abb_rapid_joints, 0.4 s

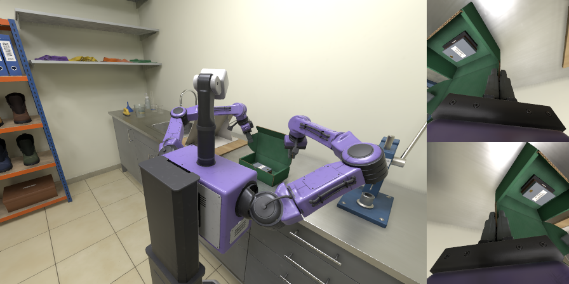R joints 135 41 64 103 -47 -79 45, 545 -122 157, 38 17 -91, -54 84 -7, 7. L joints 126 43 71 95 -45 -84 28, 573 144 157, 34 -25 -91, 70 71 6, 7. Torso joints 674. Base. Camera -376 -427 579, 68 63 -37, 68 -73 2
T_ROB_R: MoveAbsJ [134.7,40.5,63.7,102.5,-47.5,-79.4,45.3], vmax, fine, tool0;
T_ROB_R: g_MoveTo 7.2;
T_ROB_L: MoveAbsJ [125.6,43.4,71.3,94.7,-45.3,-83.8,27.8], vmax, fine, tool0;
T_ROB_L: g_MoveTo 6.6;
Set_torso [674.4];
Set_base [0.0,0.0,0.0];

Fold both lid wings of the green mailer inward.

T_ROB_R: MoveAbsJ [144.3,29.3,54.1,106.8,-54.8,-76.4,89.7], vmax, fine, tool0;
T_ROB_R: g_MoveTo 6.9;
T_ROB_L: MoveAbsJ [131.2,37.1,64.7,99.9,-58.2,-75.3,63.1], vmax, fine, tool0;
T_ROB_L: g_MoveTo 4.6;
